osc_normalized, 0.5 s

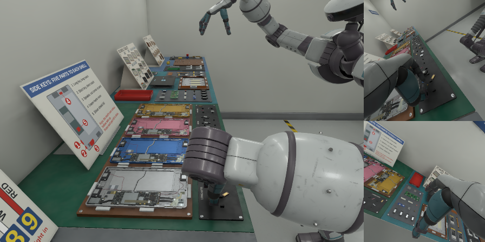R 648 -419 360, 0 0 -100, 100 0 0, 119, tips 21 -14 152, 30 130 154, 6 130 155. L 663 471 12, -3 -11 -99, -7 99 -11, 0, tips 24 -44 133, 27 -72 136, 9 -54 93. Base. Camera 693 970 444, 9 -91 -41, -100 -10 -1

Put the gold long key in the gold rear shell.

[0.000, 0.000, 0.000, 0.000, 0.000, 0.000, -1.00, 0.000, 0.000, 0.000, 0.000, 0.000, 0.000, 0.000, 0.000, 0.000, -0.002, -0.008, -0.104, 0.000, 0.000, 0.000, 1.00, 0.000, 0.000, 0.000, 0.000, 0.000, 0.000, 0.000, 0.000, 0.000, 0.000, 0.000, 0.000]
